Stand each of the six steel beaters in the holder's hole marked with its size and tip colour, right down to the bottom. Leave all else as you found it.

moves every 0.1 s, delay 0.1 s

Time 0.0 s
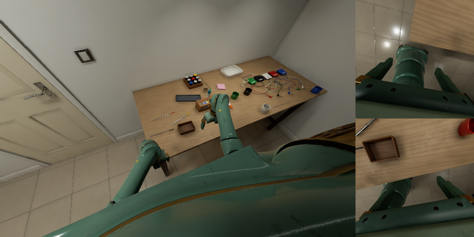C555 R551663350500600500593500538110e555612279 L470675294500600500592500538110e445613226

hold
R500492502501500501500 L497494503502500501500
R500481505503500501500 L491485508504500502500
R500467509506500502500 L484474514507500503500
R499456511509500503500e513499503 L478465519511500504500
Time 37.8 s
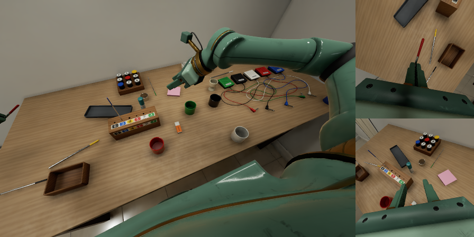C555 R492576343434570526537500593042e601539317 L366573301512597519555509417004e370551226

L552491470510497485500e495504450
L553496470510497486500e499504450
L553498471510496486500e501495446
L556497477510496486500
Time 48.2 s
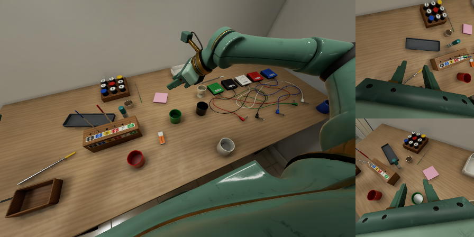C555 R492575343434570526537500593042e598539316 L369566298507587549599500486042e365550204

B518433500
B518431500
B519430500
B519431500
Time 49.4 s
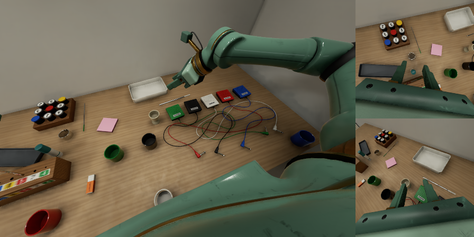C555 R492575343434570526537500593042e600539317 L369566298507587549599500487042e367550205

B503490500
hold
hold
hold
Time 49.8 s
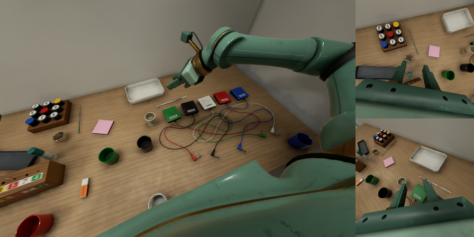C555 R492575343434570526537500593042e601539317 L369566298507587549599500487042e367550206

hold
hold
hold
L502500510499498498500
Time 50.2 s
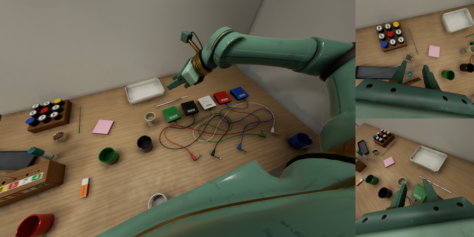C555 R492575343434570526537500593042e601539317 L369566298507587549599500487042e367550206

L504500523498496496500
L506500537496493493500
L508501544495491492500
L509506548494490492500
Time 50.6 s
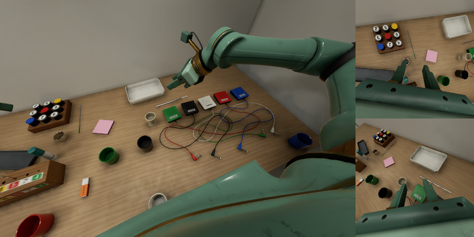C555 R492575343434570526537500593042e601539317 L370567309510588546599492494042e368552217

L509514547493489493500
L507526540492488495500
L504538531492488498500
L502547519492488501500
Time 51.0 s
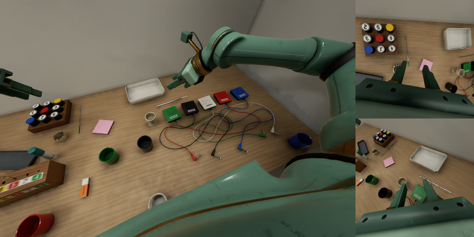C555 R492575343434570526537500593042e600539317 L373575327513592538598482511042e374552238

L500552510492488503500
L499554505493488506500
L498553504494489508500
L498548503496491509500
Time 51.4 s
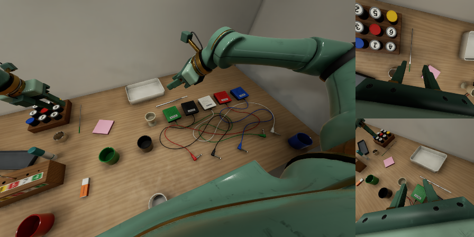C555 R492575343434570526537500593042e601539317 L374596332503596528595489528042e380558246

L498541503497493509500
L499529502499495506500
L500519501500498503500
L499510499
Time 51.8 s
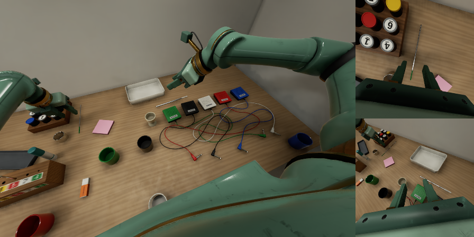C555 R492575343434570526537500593042e601539317 L373611334491597524593499537042e384564248

L500505499
hold
hold
hold
hold
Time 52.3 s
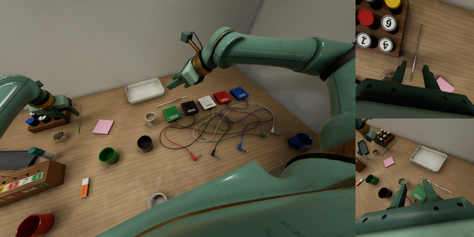C555 R492575343434570526537500593042e601539317 L373613334491597524593500537042e384566248

L499510501500499500490
L500521503500498500500
L500526502500498500500
L500524501
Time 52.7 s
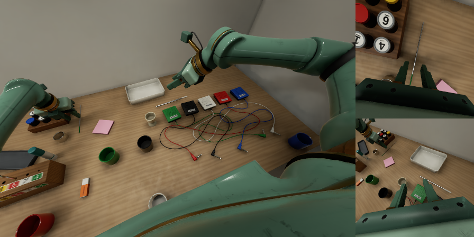C555 R492575343434570526537500593042e601539317 L373619335490597524592500539032e386567249

L500518500500499501500
L501512500
L501508500
L500506499
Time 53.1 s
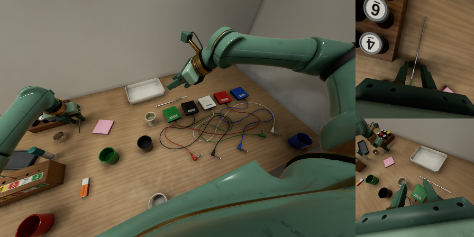C555 R492575343434570526537500593042e601539317 L373626335489597523592501540032e388570250

hold
hold
hold
L500502499
L500501499500500500468
